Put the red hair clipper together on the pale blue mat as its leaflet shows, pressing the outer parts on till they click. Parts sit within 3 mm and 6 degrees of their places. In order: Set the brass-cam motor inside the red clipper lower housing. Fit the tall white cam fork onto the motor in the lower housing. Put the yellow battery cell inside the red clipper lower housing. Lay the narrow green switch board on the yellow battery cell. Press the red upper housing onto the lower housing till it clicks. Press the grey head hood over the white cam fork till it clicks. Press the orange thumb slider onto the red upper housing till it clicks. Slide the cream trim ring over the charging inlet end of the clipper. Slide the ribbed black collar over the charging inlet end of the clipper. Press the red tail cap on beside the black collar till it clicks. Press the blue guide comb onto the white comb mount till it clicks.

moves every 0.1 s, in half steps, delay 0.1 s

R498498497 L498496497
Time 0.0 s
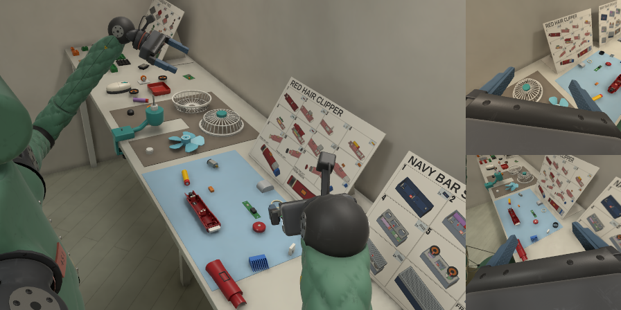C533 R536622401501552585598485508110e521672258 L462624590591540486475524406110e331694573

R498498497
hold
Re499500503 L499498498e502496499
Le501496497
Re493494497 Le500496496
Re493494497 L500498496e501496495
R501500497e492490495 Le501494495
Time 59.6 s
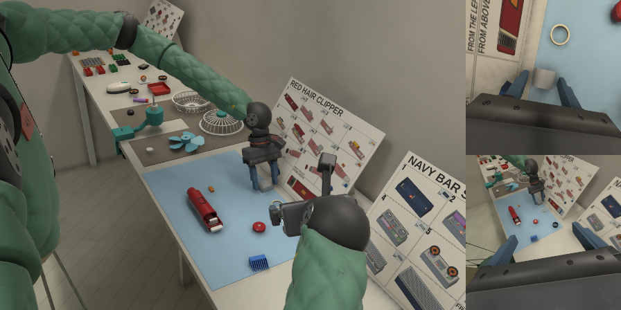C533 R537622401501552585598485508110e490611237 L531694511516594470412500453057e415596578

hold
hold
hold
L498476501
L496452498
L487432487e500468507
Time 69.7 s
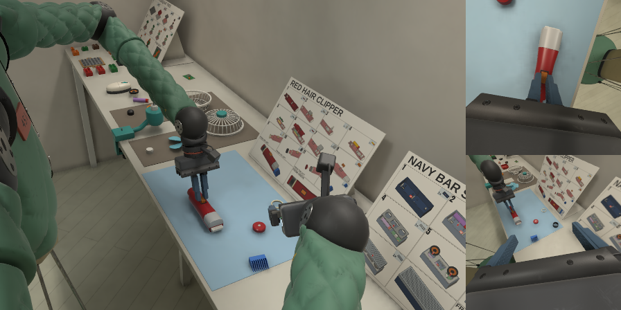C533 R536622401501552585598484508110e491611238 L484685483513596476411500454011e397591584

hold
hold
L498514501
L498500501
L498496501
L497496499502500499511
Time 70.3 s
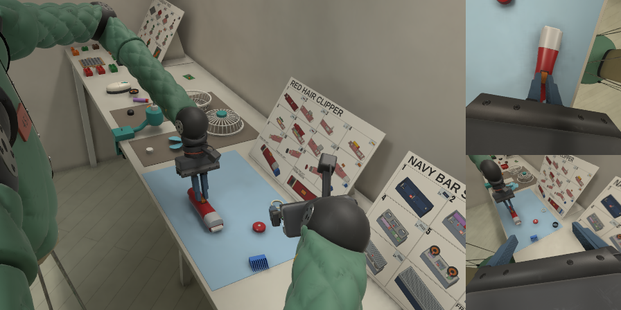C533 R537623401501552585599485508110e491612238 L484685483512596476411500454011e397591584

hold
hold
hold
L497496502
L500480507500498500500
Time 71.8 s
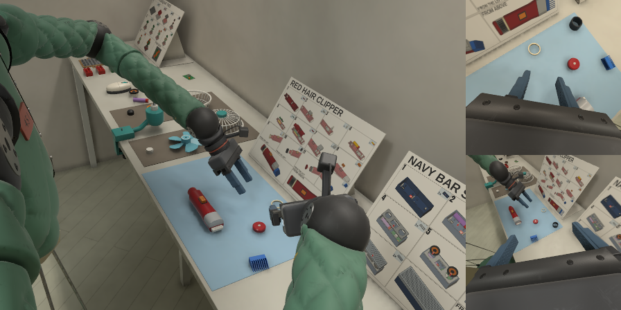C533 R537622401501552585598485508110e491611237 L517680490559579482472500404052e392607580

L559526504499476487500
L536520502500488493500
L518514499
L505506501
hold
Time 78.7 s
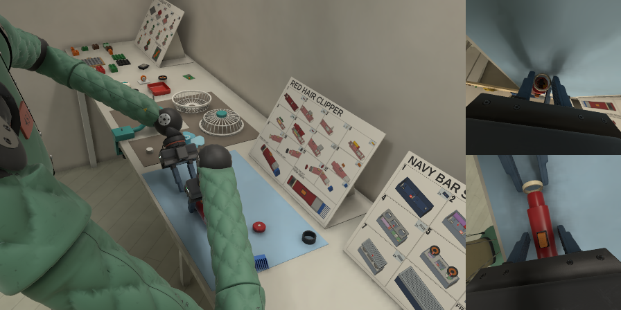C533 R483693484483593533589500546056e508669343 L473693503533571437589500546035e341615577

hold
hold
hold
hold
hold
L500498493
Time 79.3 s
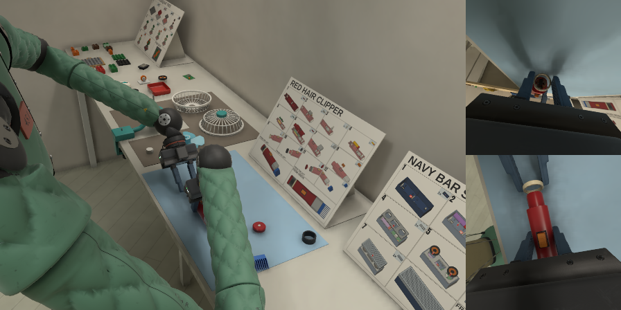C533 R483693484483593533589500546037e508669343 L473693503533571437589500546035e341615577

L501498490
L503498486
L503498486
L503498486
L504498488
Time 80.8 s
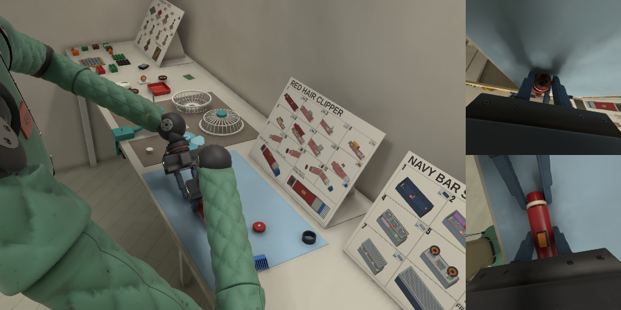C533 R483693484483593533589500546037e508669343 L476693496533571437589500546035e346620575

R499498498 L499496498
hold
hold
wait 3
R499496498500500500519 L497496499
L492484510
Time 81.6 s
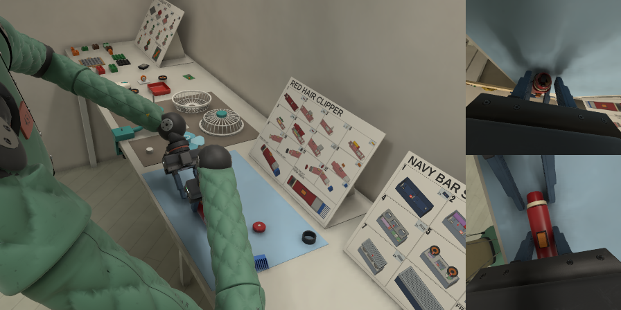C533 R483693484483593533589500546037e508669343 L476693496533570437589500546047e346620575

R500494496 L485466525
R503480489 L476444545
R506460482 L474432549503504501506
R512434474 L496438533515522505500
R514422461 L529458498528544511500
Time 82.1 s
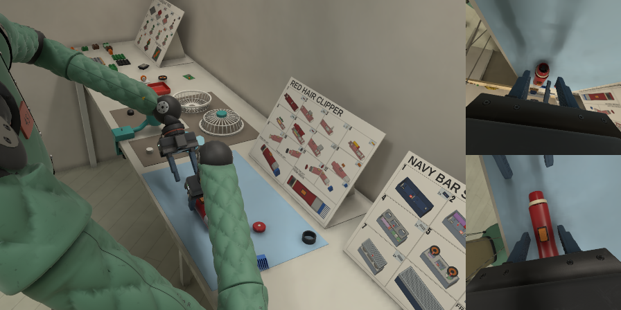C533 R484688482483593533589500546056e509668342 L472682505532572438589499545053e340609578

R514428435 L561476470541562513500
R507448411e514482435 L576492452548568510500
R505462396497498499500e507482416 L581498441551572504500
R498470393e504480414 L580496440550572498500
R498472393 L579496441550572490500
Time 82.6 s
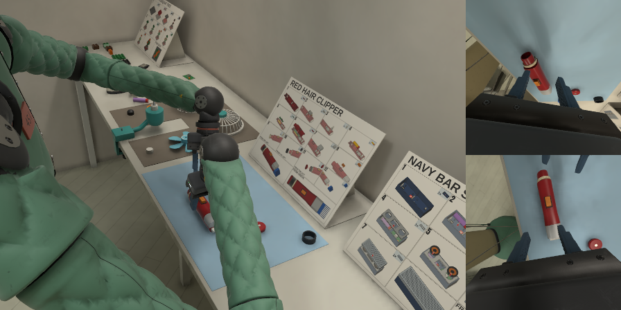C533 R487674462483593532588500547056e514662328 L488678497497592462600500490053e373622577

R497474392497500499500 L579498441549572484500
R499474395 L580498442547572476500e647500460
R500474392 L583500440543574471500
R499474395 L581500441539572467500
R500474397497498499500 L583500440535574462500
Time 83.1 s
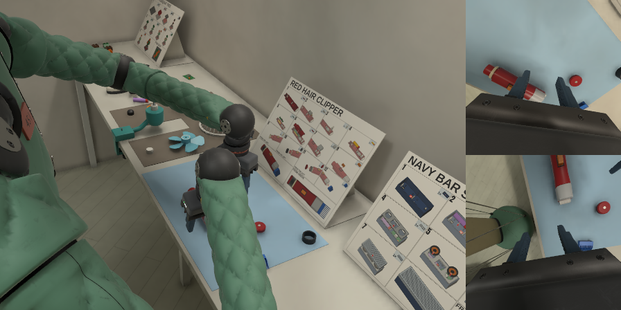C533 R487668435483593532589500547056e514655302 L509679482504600503573500432053e412625567

R498480417 L580498442528572457500
R498484436 L578498443521572454500e543488486
R498488459 L577500446515570451500e524490493
R498492478 L580502447509570450500e510496497
R498496492 L583508445503570451500e501504497
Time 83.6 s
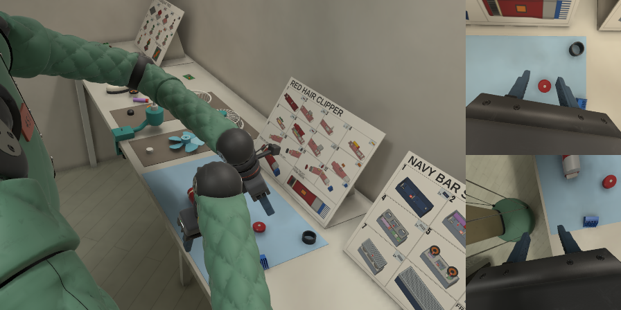C533 R487664417484594531588500547056e511644281 L530679468546588509519500402053e427622562

R497498499499500498500 L584516446498566454500e501510495
L573524458496548467500e507514489
L556526473495530480500e511516484
L536522485494514490500e513514483
R497498499 L517516494
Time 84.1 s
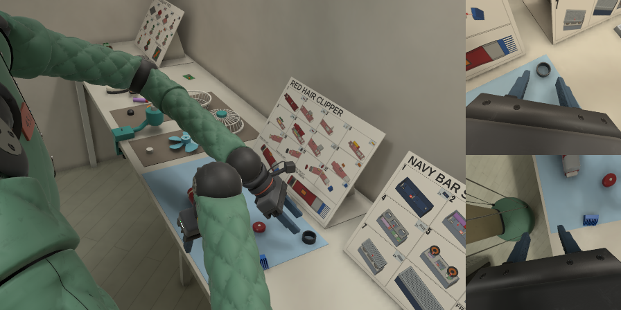C533 R487664417484594530588500547056e511643280 L549684457568572484476501403053e430624560

L505506497
hold
hold
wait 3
R495498503 L495498503
hold
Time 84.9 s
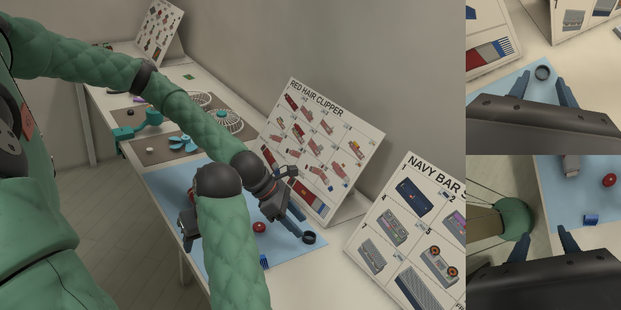C533 R487664417484594530588500547056e511643280 L550686456568571482475500403053e430626558

hold
L498496501
hold
L500498500
L508508498
L517520497
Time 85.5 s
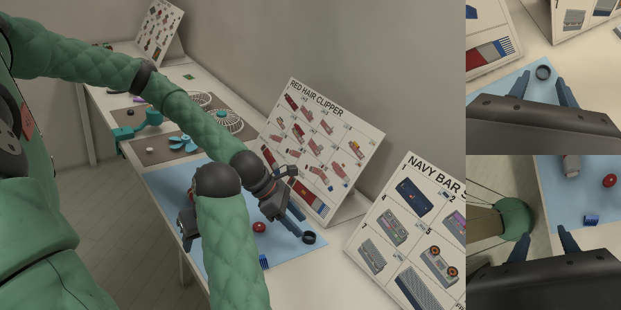C533 R487664417484594530588500547056e511643280 L551686457568571482475500403053e430626559

L522526494
L523524495
L517516494
L512510497
L504504500e514498492
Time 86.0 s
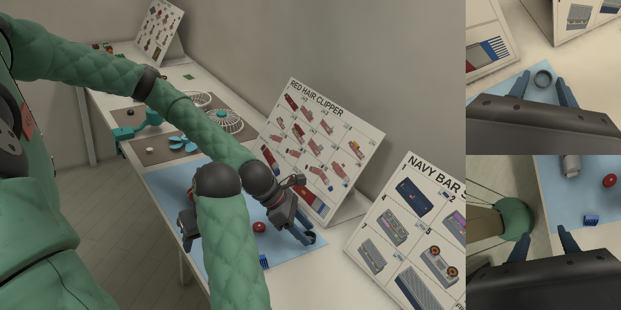C533 R487664417484594530588500547056e511643280 L556692455568571482475500403053e433629555

hold
L498498501
R498498501
L497498499502500499473
hold
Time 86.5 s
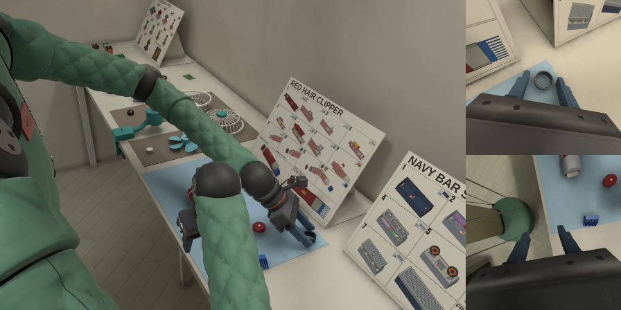C533 R487664417484594530588500547056e511643280 L557693455568571483475500403053e434629554

L497496499500500500500
hold
hold
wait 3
L497478502
L497454502
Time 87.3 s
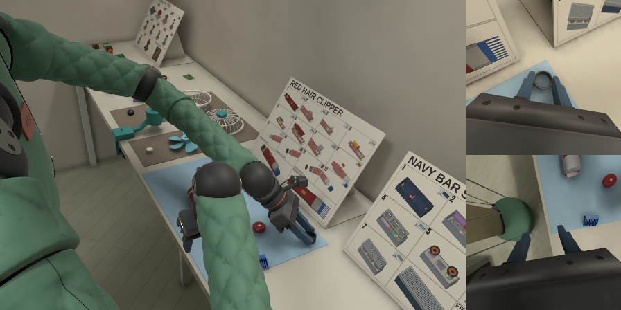C533 R487664417484594530588500547056e511643280 L557693455568571483475500403035e434629554

L490426506500494504500e514464512
L477416512502484511500e518456515
L454430528503464524500e516464511
L429458541504446537500e513482502
L414480550499434545500e508496498
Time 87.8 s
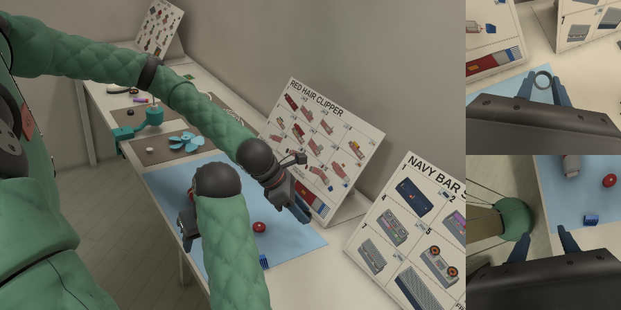C533 R487664417484594530588500547056e511643280 L551677459562578495492499400035e436621558

R498498504 L407492554494432548500e501504497
R496502521 L407500554489430547500e489510502
R497506542 L405500555484428547500
R495514569501500502500 L403500556478428544500
R496518586 L404498558472430543500
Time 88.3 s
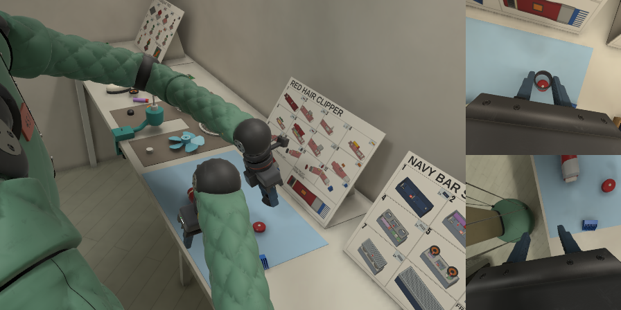C533 R487665422484594530588500547056e512646285 L528675472523597513550499414035e433622559

R495520599 L402500558466428537500
R494522602502500499500 L405500555463428532500
R493522605 L403500556458428528500e378514542
R493522605503500501500 L405498555455430523500
R494522602 L410498552455432515500
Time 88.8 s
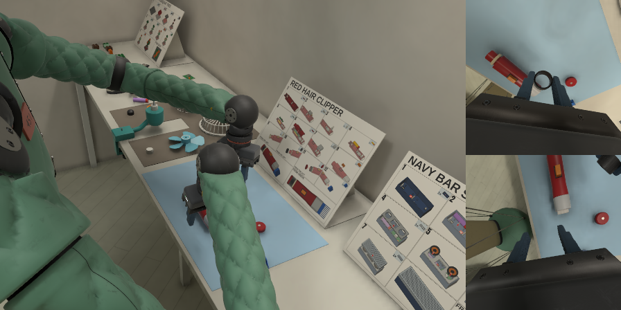C533 R486671448483594531588500547056e515657311 L504676487494599484592499461035e409627568

R497522603503502501500e494530602 L411498550454432509500
R496524601e490526600 L412498549453434503500
R495526592e489520589 L414498547454436498500
R497524572 L419506544458438493500
R496524551503500501500 L426516540462442491500
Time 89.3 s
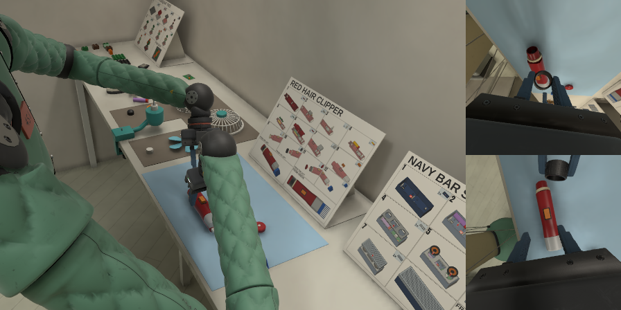C533 R485678474482593532588501547056e513664336 L481676500511584446598499519035e364621577

R497520530 L444538527470454490500
R498514513502500499500 L470556509481472493500
R500508504 L490564495491486496500
L501556490
L502540492
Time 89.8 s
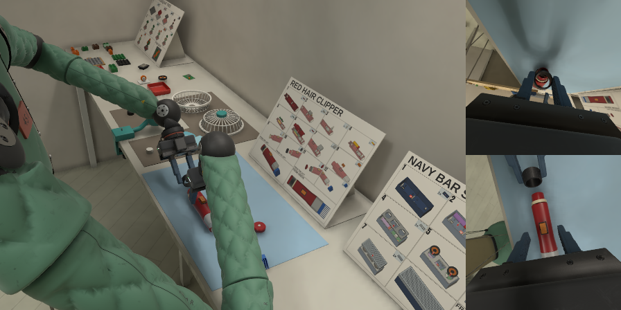C533 R485682480482593533588500547056e512666342 L472688504533571437589500547035e339613577

L500522493
L500508496
hold
hold
hold
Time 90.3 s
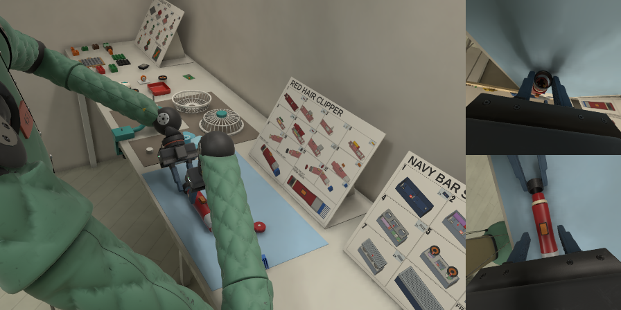C533 R484682480483593533588500547056e512666342 L472693504533571438589500547035e340616576

hold
hold
R500498496 L500498496
R500498493 L501496495
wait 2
R499496498 L499498498
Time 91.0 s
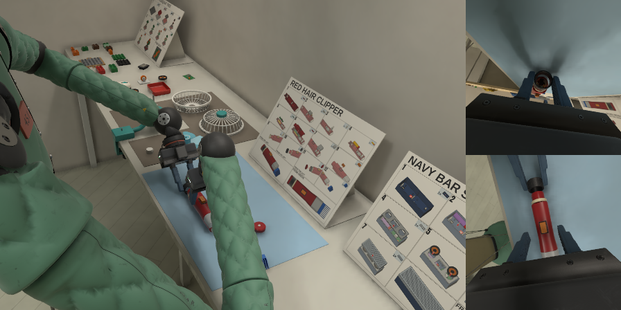C533 R485682480483593533588500547056e512666342 L473692503533571438589500546035e340617575

R497498499
R498510504
R495528508
R493538511
R491542512
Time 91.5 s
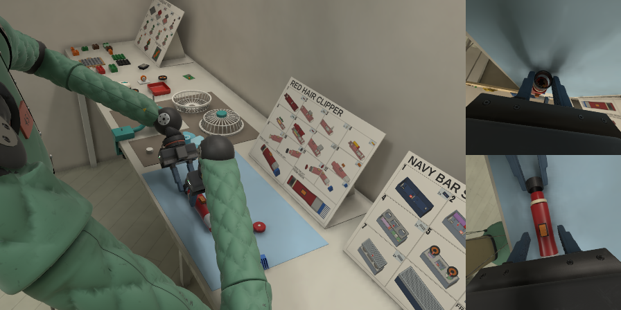C533 R484686481482593533588500547056e511666342 L472693503533571438589500546035e340617575

R493534511
R495524508
hold
R499502498
R499498498502500499470
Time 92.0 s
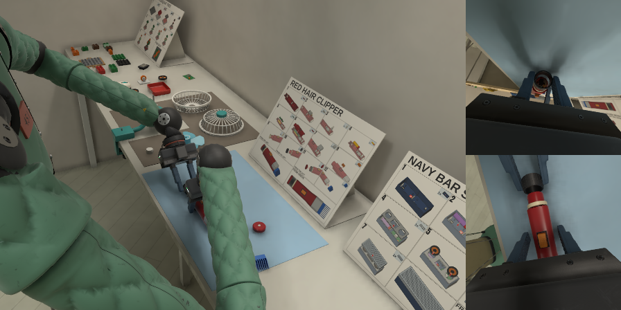C533 R483693484482593533588500547056e508669343 L472693503533571438589500546035e340617575

hold
hold
hold
hold
hold
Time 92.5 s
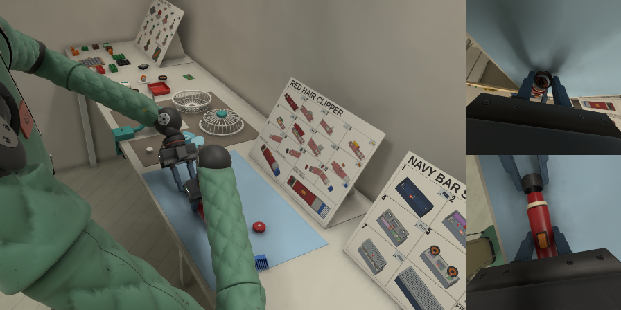C533 R483693484483593533588500547037e508669343 L472693503533571438589500546035e340617575

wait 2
L500496496
L501496490
L502496487500498500500
L503496486
L504498488
L504498488
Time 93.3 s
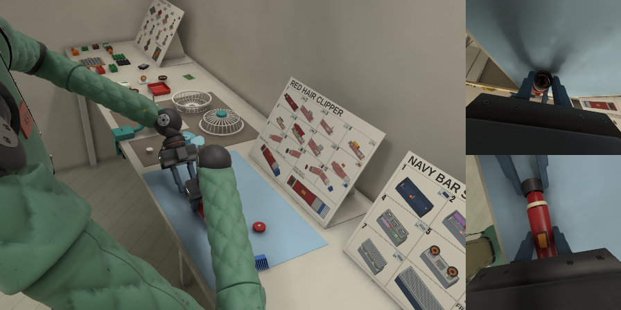C533 R483693484483593533588500547037e508669343 L473692501533571438588500547035e340617575

L504498488
L503498486
L503498486
L503498486
L506498487
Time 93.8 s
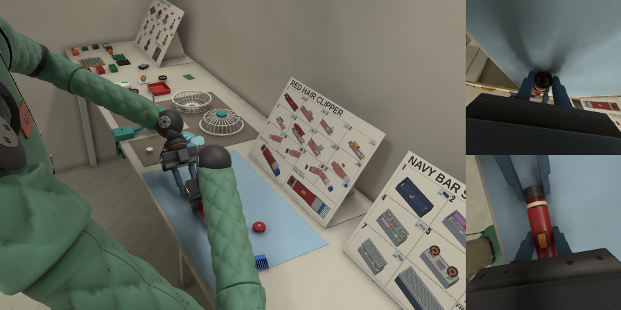C533 R483693484483593533588500547037e508669343 L474692499533571438588500547035e342619575

L504500488
L503500489
hold
hold
L500500496
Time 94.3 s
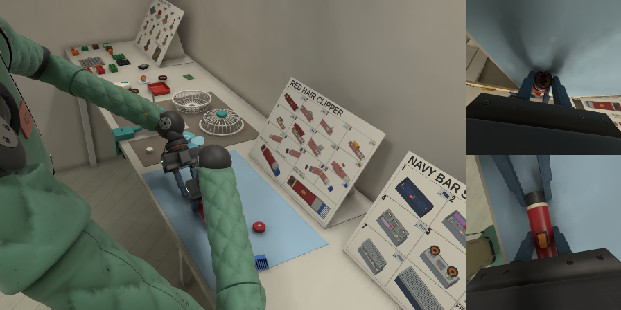C533 R483693484483593533588500547037e508669343 L476692497533571438588500547035e343621574

hold
L499496498
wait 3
R498496497500500500519 L498498497500500500512
hold
hold
R501498497
hold
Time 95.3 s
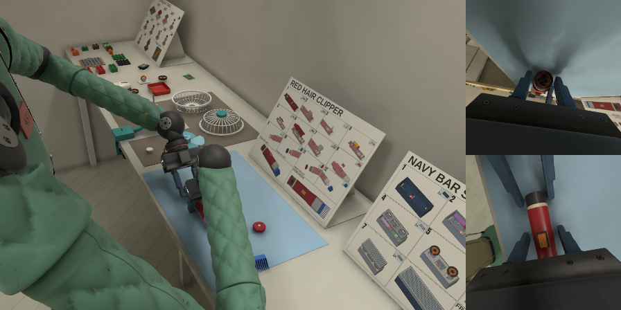C533 R483693484483593533588500547056e508669343 L475692497533571438588500547047e343621574

R501486495 L496488505
R504468488 L490476518
R510444478 L480456536
R514424466 L470438551502500499505
R511422444 L479434543510514501500
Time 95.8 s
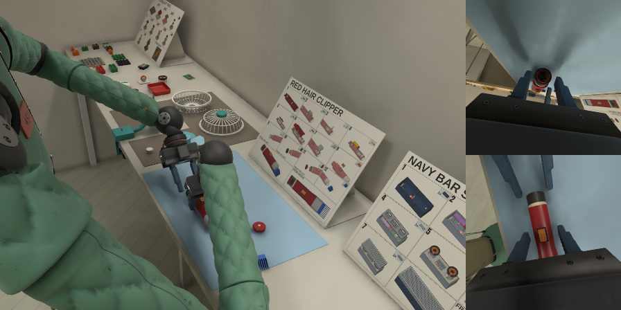C533 R484688482483593533588500547056e510667342 L473689501533571438588500547047e341616576

R508438420 L499446517524536509500
R505460401497500499500e509484422 L521466485535556511500
R506468394 L539484464542566512500
R502474391 L546496453548570506500
R500474392 L547500450549570500500
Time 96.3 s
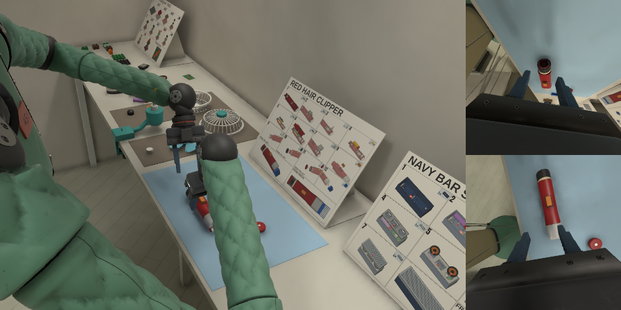C533 R486674462483593533588499547056e515661325 L475678504509585447599499515052e353616578

R498474389497500499500 L547498450551572495500
R497474392 L547498450549572489500
R499474395 L547498450548572483500e628518476
R499474395497498499500 L546498449545572475500
R501476406 L547498450542572470500
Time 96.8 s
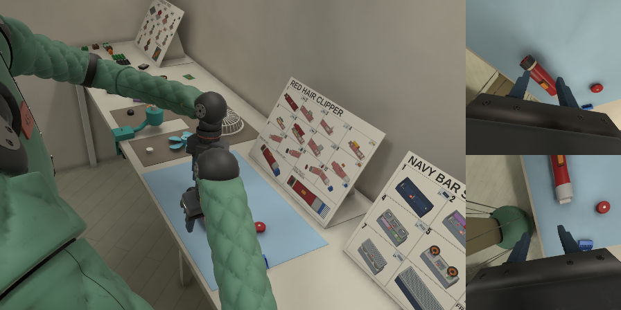C533 R486668435484593532588500547056e514652298 L487678492495599488589499454052e388627573

R500482427 L545500451536572467500
R499488452 L546500453530572461500
R498492471 L545500454525570457500e526494496
R498496485 L545500454519570454500e508492502
L546500453513570452500e492492507
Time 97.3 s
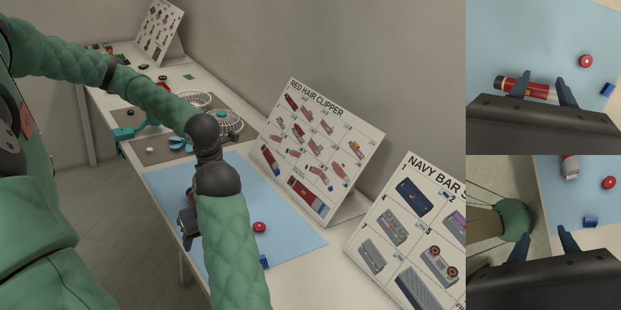C533 R487664418484594531588500547056e512643280 L499679480528595513543500410052e403627569

L549506454507568454500e479496508
R498496501 L554510453502566454500e475498508
L554520458497558460500e482502504
L550526467496542470500e495508499
L539524479494524483500
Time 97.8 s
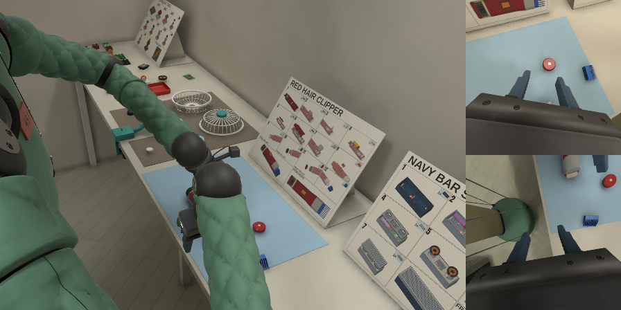C533 R487663417484594531588500547056e512642279 L513681468564576491486501401052e400626571

L526518489
L512510497
hold
hold
R497498499
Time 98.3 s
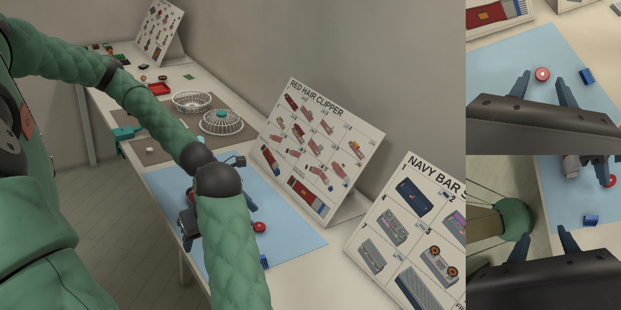C533 R487663417484594531588500547056e512642279 L519686465569571483475500403052e401628569

hold
hold
R497498502 L497498502
hold
hold
hold
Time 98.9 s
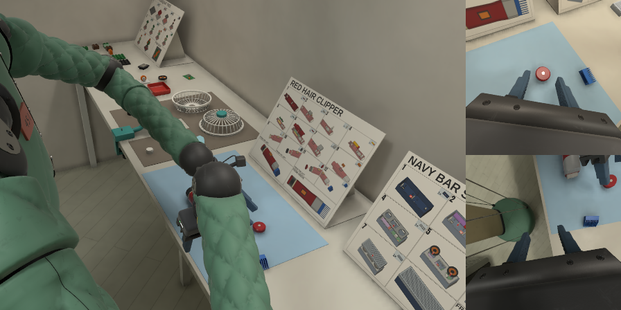C533 R487663417484594531588500547056e512643280 L519686465569571483476500403052e400628570

L508508498
L517520494
L524524493
L521520492
L517516494
R497498499 L511512495
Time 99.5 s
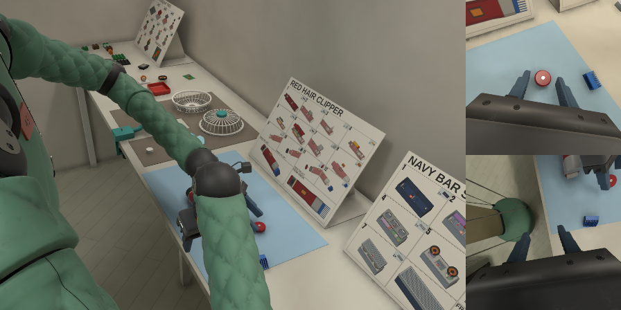C533 R487664417484594531588500547056e512643280 L523690464568571483476500403052e403631567

L506504499
hold
hold
L497498499502500499474
hold
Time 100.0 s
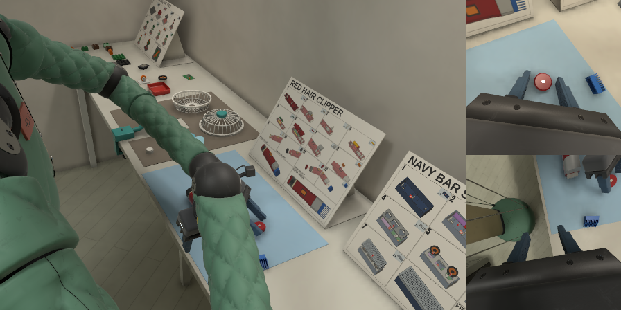C533 R487664417484594531588500547056e512643280 L525692464569571483476500403052e405632566

hold
hold
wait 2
L497476499e511482507
L496452500499498503500
L489424509501488509500
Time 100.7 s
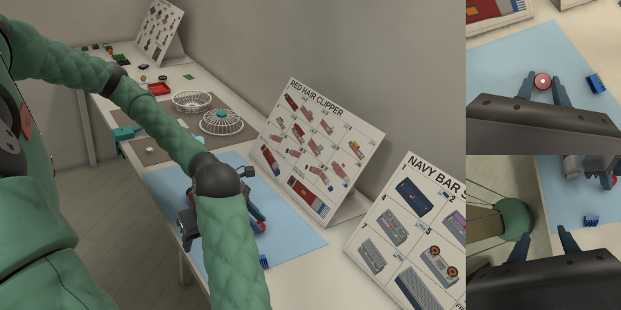C533 R487664417484594531588500547056e512643280 L525691464569571483476501403034e405632566

L475420517503474520500e526470508
L460436531503454531500e535478500
L448466538502438541500e539492491
L441486545496430547500e533504485
R498498504 L438494547491428550500e522508486
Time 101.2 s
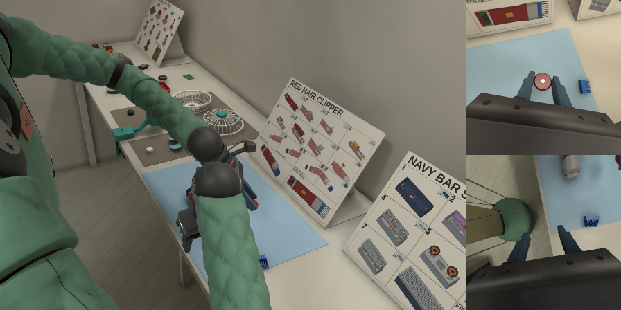C533 R487664417484594531588500547056e512643280 L518676469556583502505499400034e410625568

R497504518 L438500547485428549500e506512491
R496506540 L438498547479426546500
R496514566 L437500550472426543500
R496518586 L435500551466424540500
R495520599 L435500551462426535500
